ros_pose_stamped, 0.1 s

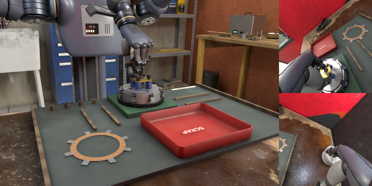R 461 -346 296, 0 0 -100, 92 -39 0, 96, tips 15 -12 123, 21 106 124, 4 106 125, -13 107 122, -28 104 102. L 431 23 111, 0 0 -100, -97 -22 0, 8, tips 15 -30 125, 15 -61 125, 7 -46 65, -10 -42 58, -22 -41 51. Camera 1060 -232 268, -87 38 -31, 40 92 2
right_pose: {position: {x: 0.4612, y: -0.3463, z: 0.2964}, orientation: {x: -0.832, y: -0.554, z: -0.001, w: 0.000}}
right_gripper: {position: 0.0960}
right_thumb: {thumb_x: 0.0150, thumb_y: -0.0120, thumb_z: 0.1231}
right_index: {index_x: 0.0211, index_y: 0.1056, index_z: 0.1242}
right_middle: {middle_x: 0.0040, middle_y: 0.1063, middle_z: 0.1253}
right_ring: {ring_x: -0.0125, ring_y: 0.1067, ring_z: 0.1216}
right_little: {little_x: -0.0281, little_y: 0.1044, little_z: 0.1022}
left_pose: {position: {x: 0.4307, y: 0.0230, z: 0.1105}, orientation: {x: 0.782, y: -0.623, z: -0.002, w: 0.001}}
left_gripper: {position: 0.0084}
left_thumb: {thumb_x: 0.0149, thumb_y: -0.0300, thumb_z: 0.1248}
left_index: {index_x: 0.0154, index_y: -0.0610, index_z: 0.1253}
left_middle: {middle_x: 0.0069, middle_y: -0.0459, middle_z: 0.0649}
left_ring: {ring_x: -0.0099, ring_y: -0.0418, ring_z: 0.0579}
left_little: {little_x: -0.0221, little_y: -0.0409, little_z: 0.0515}

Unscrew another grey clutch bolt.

right_pose: {position: {x: 0.4610, y: -0.3457, z: 0.2967}, orientation: {x: -0.832, y: -0.554, z: -0.001, w: 0.000}}
left_pose: {position: {x: 0.4307, y: 0.0228, z: 0.1111}, orientation: {x: 0.616, y: -0.788, z: -0.002, w: 0.000}}
left_gripper: {position: 0.0058}
left_thumb: {thumb_x: 0.0151, thumb_y: -0.0312, thumb_z: 0.1243}
left_index: {index_x: 0.0151, index_y: -0.0617, index_z: 0.1253}
left_middle: {middle_x: 0.0064, middle_y: -0.0426, middle_z: 0.0710}
left_ring: {ring_x: -0.0099, ring_y: -0.0405, ring_z: 0.0638}
left_little: {little_x: -0.0211, little_y: -0.0399, little_z: 0.0555}
